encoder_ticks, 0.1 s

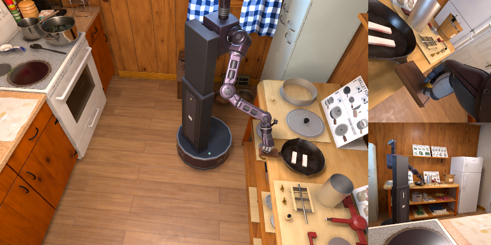R joints -47 23 61 81 16 -57 61, -47 -639 89, -7 -1 -100, -31 -95 3, 12, tips 13 27 104, 18 50 105, 3 52 106, -10 45 102, -23 47 92. Torso joints 802. Base. Camera -918 -1077 1352, 35 54 -77, 84 -54 0
1516,2315,2744,2975,2228,1396,2739,12,13,27,104,18,50,105,3,52,106,-10,45,102,-23,47,92,802,0,0,2048

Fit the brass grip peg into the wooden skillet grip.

1516,2320,2730,2959,2226,1411,2750,0,13,34,102,17,47,104,4,47,103,-10,45,102,-23,46,92,803,0,0,2048
